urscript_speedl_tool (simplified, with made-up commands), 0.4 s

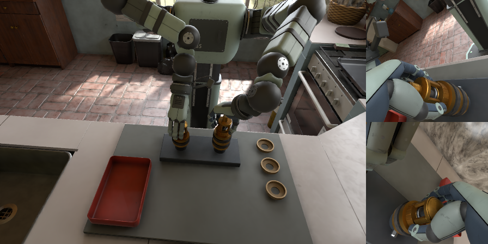R 0 502 494, 0 100 0, -19 0 -98, 38, tips 12 15 104, 18 65 105, 3 66 105, -10 62 102. L 130 475 484, -1 100 0, 63 1 -77, 39, tips 13 -14 105, 17 -65 105, 3 -67 105, -10 -62 102. Base. Camera 610, 1 69 73, 100 -1 0

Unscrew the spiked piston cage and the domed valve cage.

right: speedl(in_tool([-0.002, -0.002, 0.000, -0.01, 0.00, -1.34]), a=5)
right: rq_move(194)
right: set_thumb([0.003, 0.028, -0.005])
right: set_index([-0.003, -0.018, -0.005])
right: set_middle([0.000, -0.013, -0.003])
right: set_ring([0.000, -0.007, 0.000])
left: speedl(in_tool([0.004, 0.002, 0.000, 0.00, 0.00, -1.35]), a=5)
left: rq_move(193)
left: set_thumb([0.004, -0.032, -0.010])
left: set_index([0.001, 0.021, -0.006])
left: set_middle([0.000, 0.015, -0.003])
left: set_ring([0.000, 0.007, 0.000])
set_base([0.000, 0.000, 0.000])
